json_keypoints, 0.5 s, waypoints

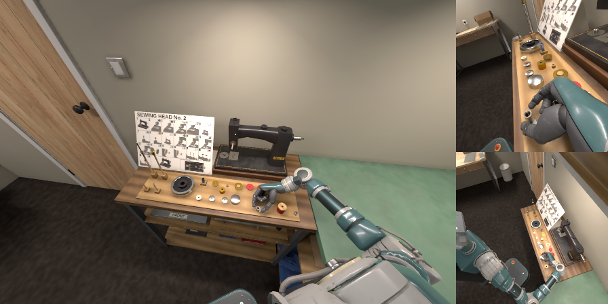R 370 -265 35, -43 66 -61, 84 54 0, 14, tips 15 26 124, 16 67 126, 6 43 74, -10 40 66, -21 39 60. Base. Head -21 44. Camera 129 -34 654, 68 -25 -69, -35 -94 0
{"arm": {"points": [421.7, -344.4, 108.1, 356.2, -273.7, 34.6, 384.8, -255.4, 34.5], "thumb": [14.9, 26.2, 124.3], "index": [15.6, 66.8, 125.6], "middle": [5.8, 43.5, 74.2], "ring": [-9.5, 40.0, 66.3], "little": [-20.9, 39.2, 59.7]}, "base": [0.0, 0.0, 0.000], "head": [-0.360, 0.762]}

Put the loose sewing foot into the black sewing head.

{"arm": {"points": [422.3, -342.4, 108.3, 362.8, -268.1, 34.6, 379.6, -257.3, 34.5], "thumb": [15.0, 34.4, 124.3], "index": [16.0, 56.1, 125.8], "middle": [5.7, 43.5, 74.2], "ring": [-9.8, 40.0, 66.4], "little": [-21.3, 39.2, 59.5]}, "base": [-0.1, 0.0, -0.001]}
